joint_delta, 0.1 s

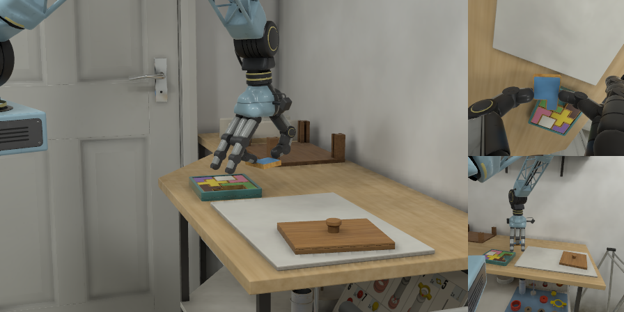R joints 58 49 55 111 122 -47 30, 665 -190 95, 6 -2 -100, -100 1 -7, 42, tips 0 -33 158, 30 114 166, 0 32 160, -30 115 165. Torso joints 504. Camera -337 -1555 438, 55 81 -19, 83 -56 -1

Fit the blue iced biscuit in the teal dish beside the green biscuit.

R508511521512480487395485t500502500i500500500m500497499r500500500
